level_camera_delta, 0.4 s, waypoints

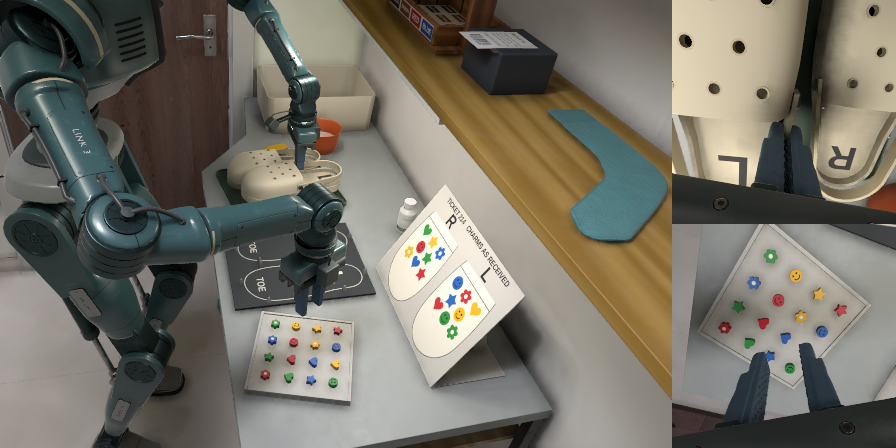R 28 721 702, 0 100 0, 70 -1 72, 28. L -14 786 1260, 1 100 0, -29 0 96, 3. Base. Camera 868, 6 61 79, 99 -10 0

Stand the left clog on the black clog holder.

R500500500 L511444441500504500497 B500500500
